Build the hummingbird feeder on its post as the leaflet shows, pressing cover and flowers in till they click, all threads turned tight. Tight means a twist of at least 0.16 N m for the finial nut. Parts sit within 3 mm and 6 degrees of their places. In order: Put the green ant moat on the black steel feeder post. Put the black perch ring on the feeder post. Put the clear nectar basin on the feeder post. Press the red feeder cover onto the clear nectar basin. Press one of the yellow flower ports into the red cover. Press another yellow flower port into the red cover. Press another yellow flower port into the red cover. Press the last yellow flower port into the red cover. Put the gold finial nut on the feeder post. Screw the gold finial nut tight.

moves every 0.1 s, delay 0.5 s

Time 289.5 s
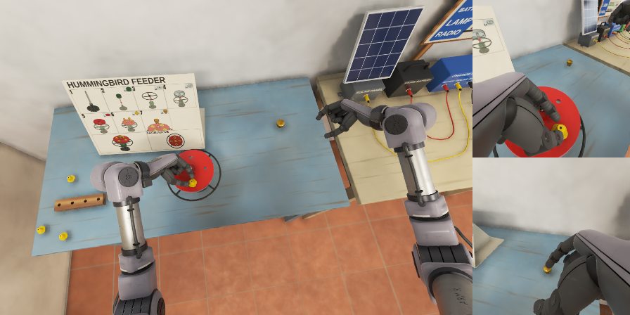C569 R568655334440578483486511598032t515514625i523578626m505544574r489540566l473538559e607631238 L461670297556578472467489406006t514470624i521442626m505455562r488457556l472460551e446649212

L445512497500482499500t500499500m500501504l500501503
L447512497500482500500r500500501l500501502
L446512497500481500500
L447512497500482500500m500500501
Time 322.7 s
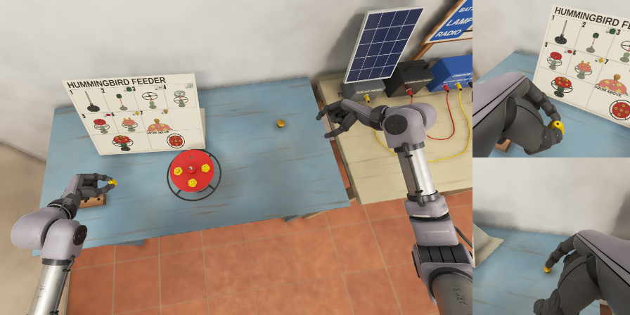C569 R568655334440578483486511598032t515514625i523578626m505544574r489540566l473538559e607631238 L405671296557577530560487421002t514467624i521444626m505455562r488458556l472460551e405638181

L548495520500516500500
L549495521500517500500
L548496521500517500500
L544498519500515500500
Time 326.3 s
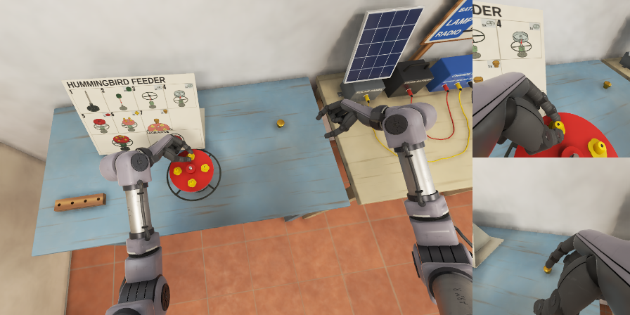C569 R568655334440578483486511598032t515514625i523578626m505544574r489540566l473538559e608631238 L460674318567574493500490401003t515468624i521444626m505455562r488457556l472460551e448647219

Lt500501500i500499500
L500500500
L497495500t499501500i500499500
L493488500i500499500
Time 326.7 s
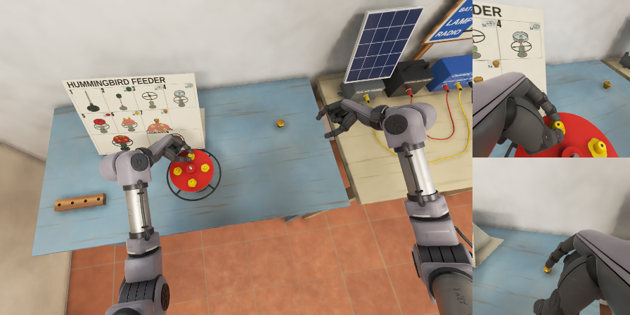C569 R568655334440578483486511598032t515514625i523578626m505544574r489540566l473538559e607631238 L460674318567574493500490400003t516468624i521444626m505455562r488457556l472460551e448647219

L483481501t500504500i501496500
L472477500500499501500t500507500i501490500m500501505r500502504l500501504
L462479497500498501500t500510500i501488500m500502507r500503506
L455483494499497501500t500511500i501487500m500502507r500503507l500501504
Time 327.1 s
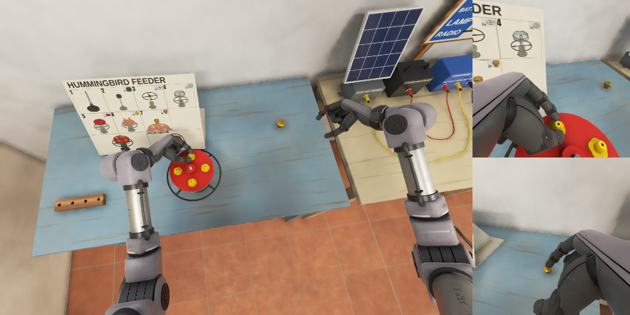C569 R568655334440578483486511598032t515514625i523578626m505544574r489540566l473538559e607631238 L460674318567574493500490401006t516470625i521443626m505455562r488457556l472460551e448647220

L452488492499497501500t500511500i501488500m500501507r500501506l500501504
L452489491500496502500t500508500i501491500m500500505l500501504
L453490490500496502500t500504500r500500503
L452490491499496502500t500501500
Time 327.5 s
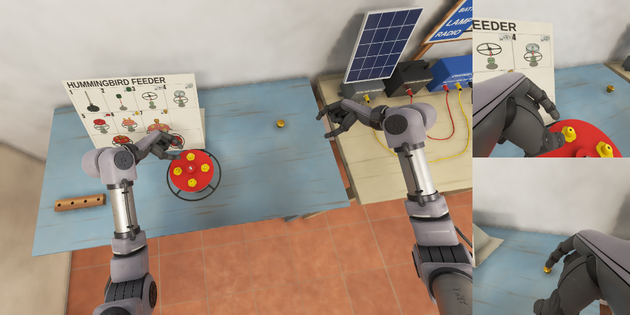C569 R568655334440578483486511598032t515514625i523578626m505544574r489540566l473538559e607631238 L448665318566575494502490400016t515476625i522434626m505456567r488459559l473461554e436646220

L453490491499496501500t500499500
L455491491500496501500
L464493493500497501500
L473495495500498501500
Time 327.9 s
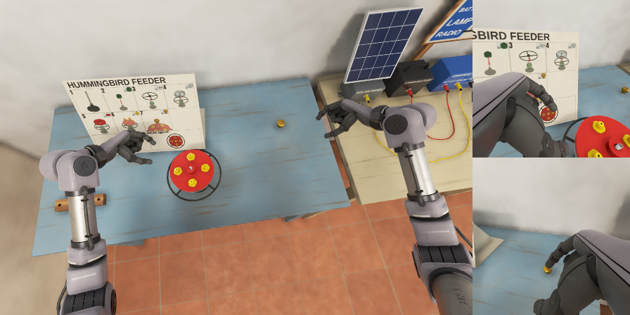C569 R570656335440578482485511598032t515514625i523578626m505544574r489540566l473538559e610631239 L432661316565576497507490401031t515486625i523422626m505457573r489460565l473462558e422644217

L487497498500499501500
hold
hold
hold
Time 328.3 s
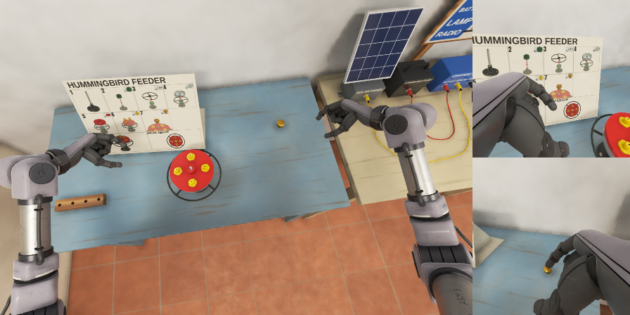C569 R570656335440578482485511598032t515514625i523578626m505544574r489540566l473538559e610631239 L410656311563578500513489402032t515486625i523421626m505457574r489460566l473462559e399633209

hold
Ri500502500m500500501
Rt500494500i501508501m500501511 L500500500
Rt500485501i501516501m500513534
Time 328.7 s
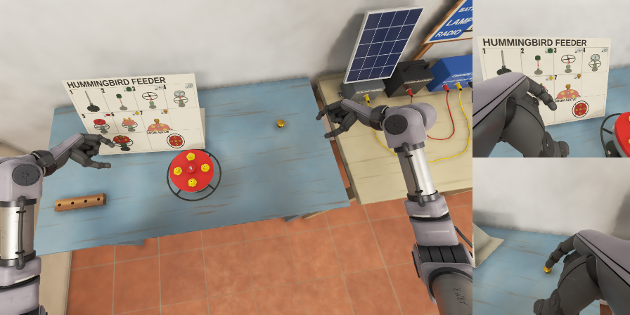C569 R568655334440578483486511598032t515514625i523578626m505544574r489540566l473538559e608631238 L405655310562578500514489402031t515485625i523421626m505457574r489460566l473462559e394631207

Rt500477499i502522499m500544547
Rt500480497i502519497m500558538
Rm500548517
Rm500527502
hold
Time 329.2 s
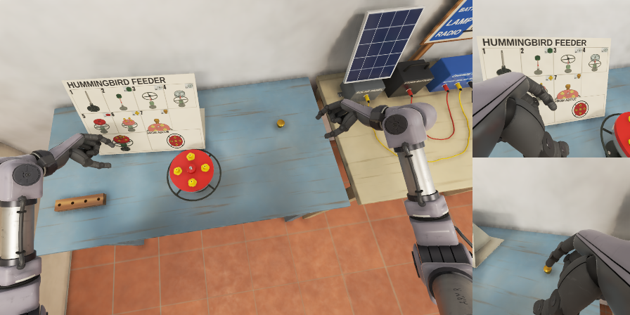C569 R568655334440578483486511598037t515511625i524583627m505543581r489540566l473538559e607631238 L405655310562578500514489402031t515485625i523421626m505457574r489460566l473462559e394631207

Rm500504500
R497503504501499498500t501510502i500499500m500494500
R492509510503497495500t501514502i500495500m500490500
R486516517505494491500t500516502i499493500m500488500
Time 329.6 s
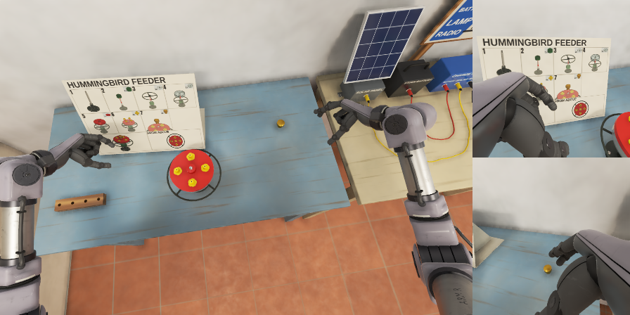C569 R568655334440578483486511598096t515489623i526602626m505603626r489540566l473538559e607631238 L405655310562578500514489402031t515485625i523421626m505457574r489460566l473462559e394631207

R482521522506492488500t500513500i500495498m500489500
R479523525507492486500t500512500i500497498m500489500
R478524526508491485500t500504500i500496499m500489500
R478525525508491484500t500504500i499493500m500490500
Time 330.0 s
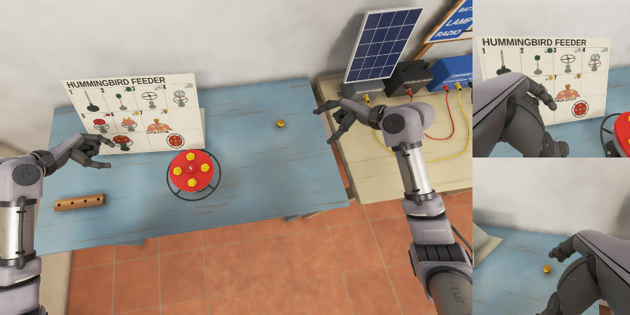C569 R567657336443581483484509598088t515496624i525597627m505601625r489540566l473538559e603633240 L405655310562578500514489402031t515485625i523421626m505457574r489460566l473462559e394631207

R479525525508491484500t500504500i499490500m500495500
R479525525508491485500t500503500i499491500m500496500
R479525525508492485500t500502500i500496500
R479526524508492485500i500499500m500499500
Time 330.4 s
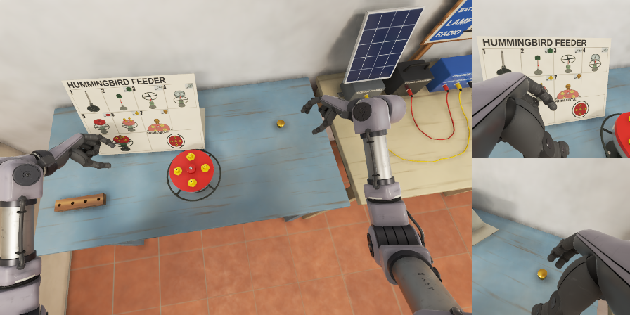C569 R561668347461591485473504596064t515510624i525592625m505587625r489540566l473538559e585638252 L407656311562578500514489402031t515485625i523421626m505457574r489460566l473462559e397631208

R479529523508491486500t500506500i500498500m500497500r500500499l500500499
R485530518506493489500t499500500i500499500m500499500r500501500l500500501
R493529509504497494500t500505499i500496499m500497499r500500499l500500499
R498522502t500498500i500499500m500501500r500500501l500500501
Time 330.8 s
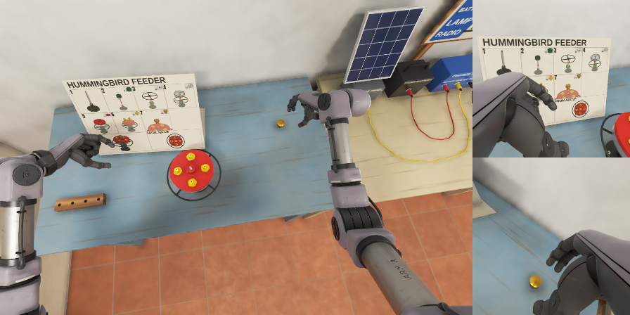C569 R552677356481598491462501593053t515513625i524582626m505581625r489540566l473538559e569637257 L405655310562578500514489402031t515485625i523421626m505457574r489460566l473462559e394631207

R501511500
R501503500
Ri500501500
hold
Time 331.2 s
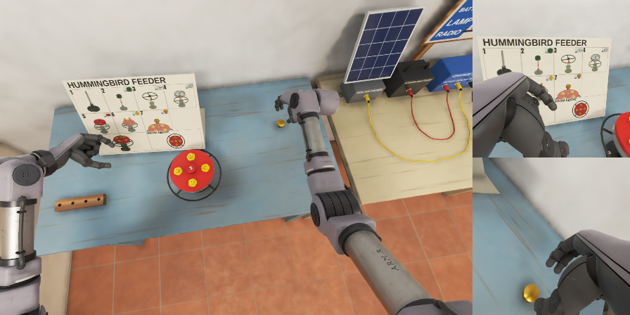C569 R547692366499600499452500588048t515516624i523580625m505578625r489540565l473538559e557632267 L407656311562578500514489402031t515485625i523421626m505457574r489460566l473462559e397631208

hold
hold
R501500501
hold
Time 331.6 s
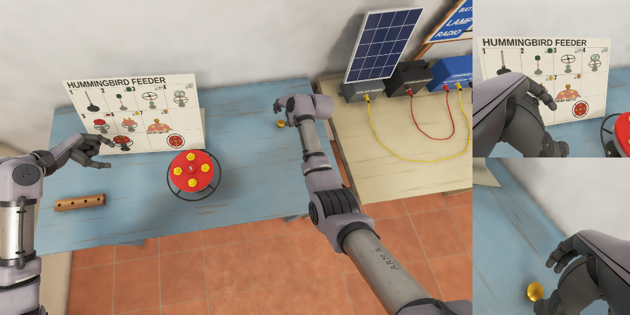C569 R545694365500600500452500588050t515514625i523579626m505579625r489540566l473538560e555631266 L405655310562578500514489402031t515485625i523421626m505457574r489460566l473462559e394631207

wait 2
R500509500t500502500i500498500m500498500
R500517500t500501500i500499500m500499500
R500520499t500505500i500498500m500498500r500500499l500500499
R500518500t500501500r500501500l500500499
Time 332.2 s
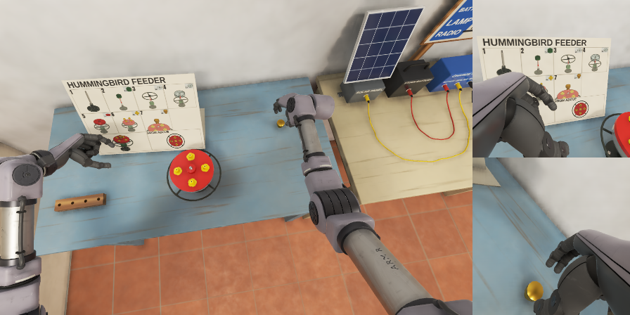C569 R545694365500600500452500588050t515514625i523580625m505579625r489540566l473538560e555631266 L405655310562578500514489402031t515485625i523421626m505457574r489460566l473462559e394631207

R499516500t500501500r500501500l500499500
R499512500t500506499i500496499m500496499r500500499l500500499
R500507500t500501500i500498500m500499500r500499500l500500501
Rt500503500m500499500
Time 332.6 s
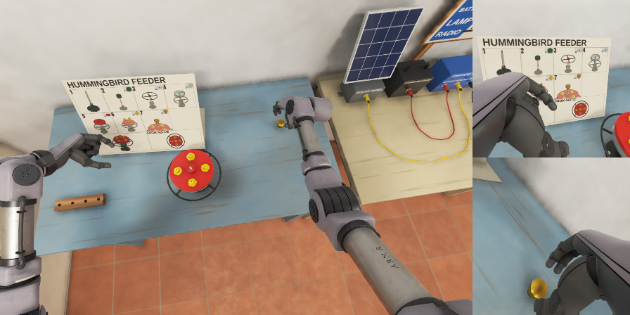C569 R545700365500600500452500588047t515516625i523579625m505578625r489540566l473538560e555630268 L405655310562578500514489402031t515485625i523421626m505457574r489460566l473462559e394631207

Rt500498500r500500501l500500501
Ri500499500
Rt500501500i500498500m500499500
Rt500504500i500495500m500495500
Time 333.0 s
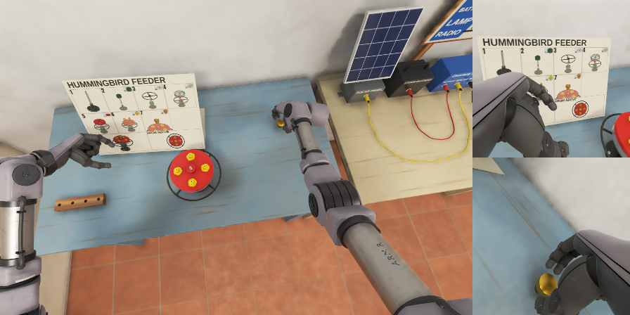C569 R545705365500600500452500588040t515520624i523576625m505575625r489540565l473537559e554627270 L405655310562578500514489402031t515485625i523421626m505457574r489460566l473462559e394631207

Ri500495500
Rt500504500i500495500m500495500
Rt500504500i500495500m500495500
Ri500495500m500495500
Rt500504500i500495500m500495500
Rt500499500i500499500m500495500
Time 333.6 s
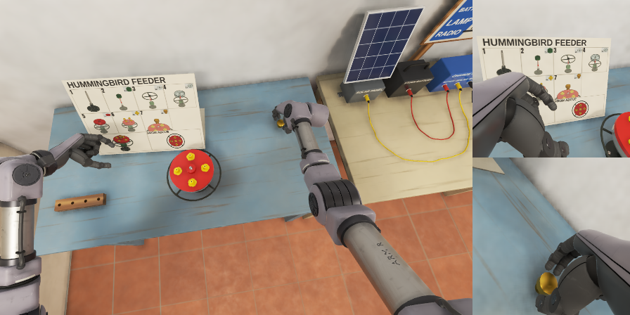C569 R545705365500600500452500588037t515521624i523573625m505573625r489540566l473537560e554627270 L405655310562578500514489402031t515485625i523421626m505457574r489460566l473462559e394631207

Rt500504499i500498499m500499499
Rt501511497i500495498m500497498r500500497l500500498
Rt502518495i499492498m500495497
Rt502518495m500493497r500500497l500500497
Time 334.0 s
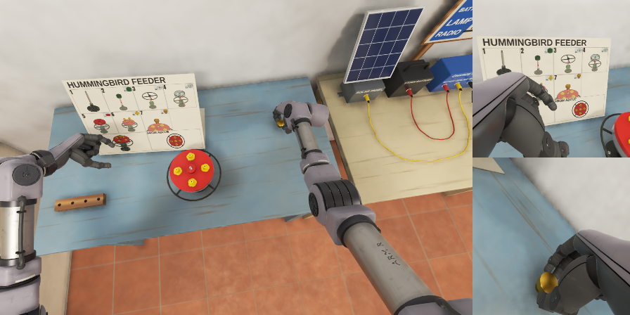C569 R545705365500600500452500588028t515524625i522567626m505567625r489540566l473537560e554627270 L405655310562578500514489402031t515485625i523421626m505457574r489460566l473462559e394631207

R500498500t501516496i499491498r500500497
R500488500r500500497l500500498
R500477500r500500497l500500498
R500468501t502516496r500500497l500500498
R500462500
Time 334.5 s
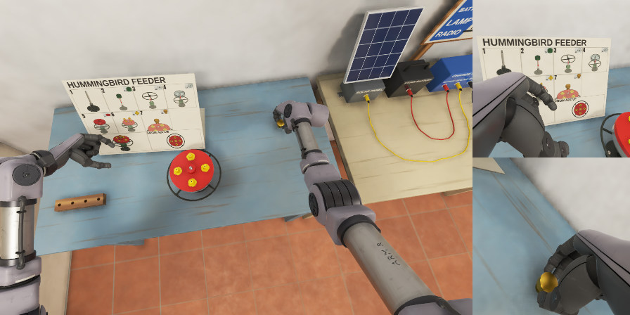C569 R545705365500600500452500588025t515526624i522567625m505566625r489540564l473537558e554627270 L405655310562578500514489402031t515485625i523421626m505457574r489460566l473462559e394631207

R500459500r500501497l500501498
R500460500
R500460501
R501460501r500501499l500501498
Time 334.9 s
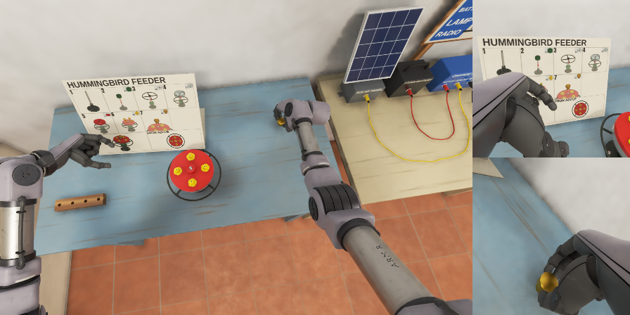C569 R545700365500600500452500588025t515526624i522566625m505566625r489540561l473537556e554630268 L405655310562578500514489402031t515485625i523421626m505457574r489460566l473462559e394631207

R500460501
R500461501
R500467501m500493498r500501499l500501499
R500475500
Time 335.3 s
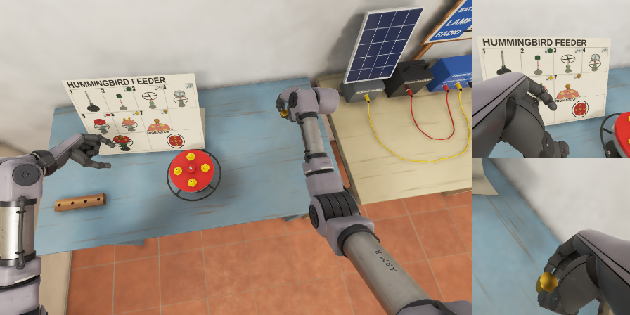C569 R545683365500600501452499588025t515526624i522566625m505566625r488541557l473538553e555633264 L405655310562578500514489402031t515485625i523421626m505457574r489460566l473462559e394631207

R500486499
hold
hold
hold
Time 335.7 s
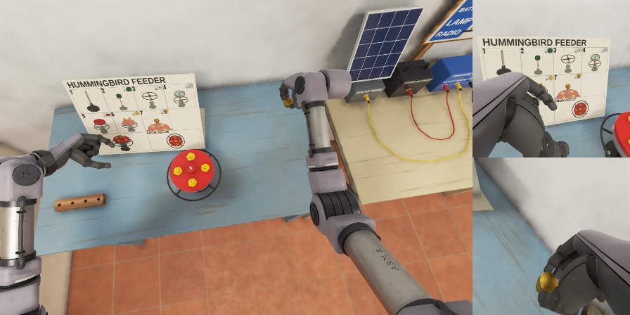C569 R545664365500600501452499588025t515526624i522566625m505566625r488542556l472539552e555631267 L405655310562578500514489402031t515485625i523421626m505457574r489460566l473462559e394631207

B498500503
B494502512
B487504526
R498501499 B479507540
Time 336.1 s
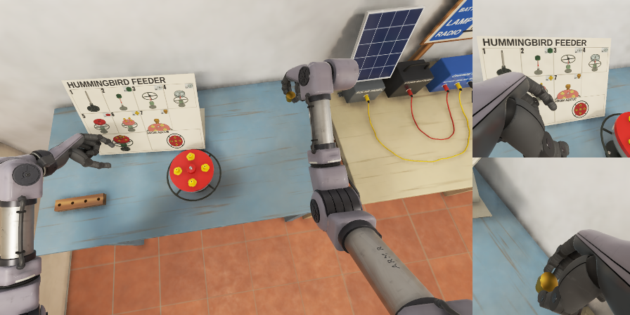C569 R545659365500600500452500588025t515526624i522566625m505566625r488543556l472540551e555630267 L405655310562578500514489402031t515485625i523421626m505457574r489460566l473462559e394631207

B473509551
B469510560
B465510567
B462511572
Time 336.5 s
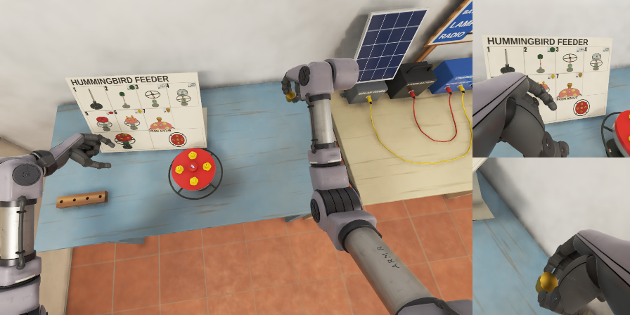C569 R544659365500600500451500587025t515526624i522566625m505566625r488543556l472540551e555630267 L403655309562578501515489402031t515485625i523421626m505457574r489460566l473462559e394631207

B462511573
B463511572
B463511570
B467510563
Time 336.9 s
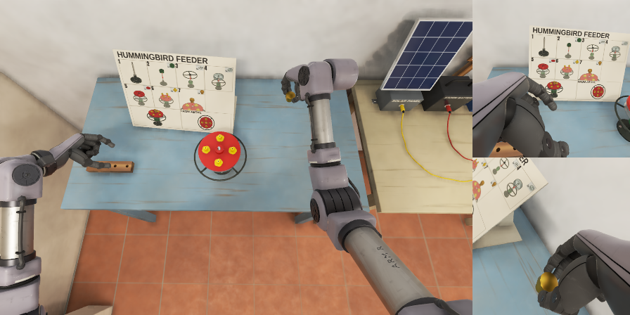C568 R540663372500600500449500586025t515526624i522566625m505566625r488543556l472540551e555634275 L401659312562578502517489402031t515485625i523421626m505457574r489460566l473462559e394635213

B471509556
B476507546
B483505532
B490503520
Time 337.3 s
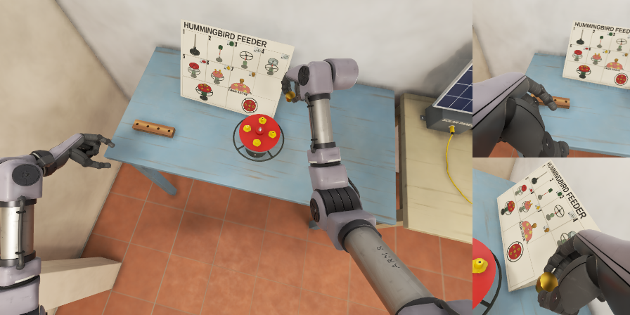C569 R538658367500600500449500586025t515526624i522566625m505566625r488543556l472540551e554630270 L400655307562578503518489402031t515485625i523421626m505457574r489460566l473462559e394630208

R501499501500500500500
hold
hold
hold
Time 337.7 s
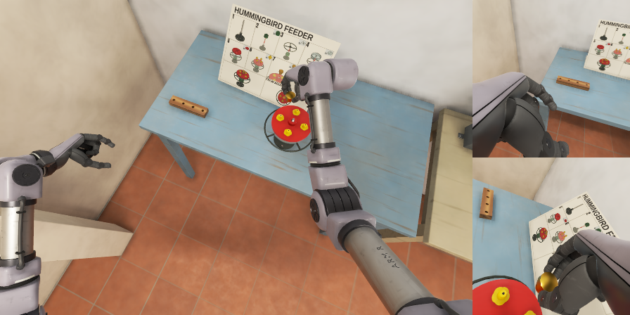C570 R543662365500600500451500587025t515526624i522566625m505566625r488543556l472540551e555633268 L403658309562578501515489402031t515485625i523421626m505457574r489460566l473462559e394634208

hold
hold
R501499498500495500500
R502500496500490500500
